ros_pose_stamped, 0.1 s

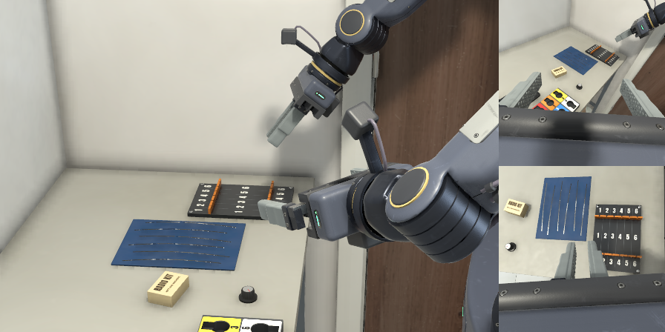R 517 -187 163, 56 29 -78, 36 -93 -8, 16. L 341 230 286, 66 -67 -34, -69 -72 8, 110. Camera 135 1026 707, 30 -85 -43, -95 -33 -2
right_pose: {position: {x: 0.5174, y: -0.1867, z: 0.1632}, orientation: {x: -0.929, y: -0.161, z: -0.319, w: 0.100}}
right_gripper: {position: 0.0159}
left_pose: {position: {x: 0.3409, y: 0.2295, z: 0.2858}, orientation: {x: 0.769, y: -0.283, z: 0.519, w: 0.244}}
left_gripper: {position: 0.1100}

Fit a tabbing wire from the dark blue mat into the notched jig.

right_pose: {position: {x: 0.5467, y: -0.1630, z: 0.1351}, orientation: {x: -0.930, y: -0.107, z: -0.348, w: 0.061}}
left_pose: {position: {x: 0.3411, y: 0.2300, z: 0.2857}, orientation: {x: 0.769, y: -0.283, z: 0.519, w: 0.244}}
